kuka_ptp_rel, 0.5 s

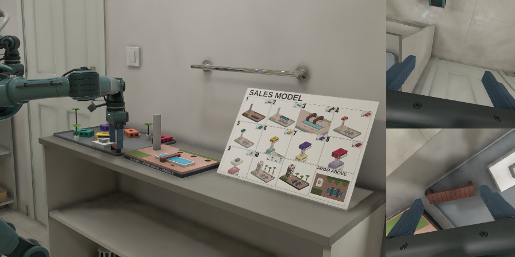R joints 108 66 -112 108 -85 83 -118, 427 -328 843, 0 0 -100, 37 93 0, 93. L joints -15 125 35 126 -54 82 -131, 324 262 985, 0 0 -100, 0 100 0, 110. Torso joints 272. Base. Camera -482 -1540 1216, 72 66 -21, 68 -74 2

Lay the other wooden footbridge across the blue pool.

R: PTP_REL {A1 -1.79, A2 -0.16, A3 -0.54, A4 0.06, A5 -1.32, A6 -1.90, A7 0.34}
